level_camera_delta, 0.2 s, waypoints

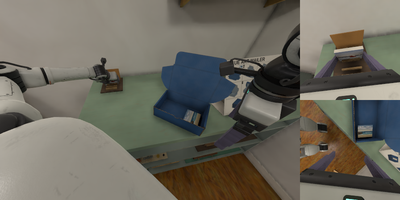R 249 285 174, 9 99 10, 68 -14 72, 120. L -300 412 668, -16 66 74, 98 1 20, 101. Base. Head 39 42. Camera 460, 0 68 74, 100 0 0

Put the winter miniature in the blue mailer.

R501500499500500500500 L500492500501500500493 B500500500 E498500
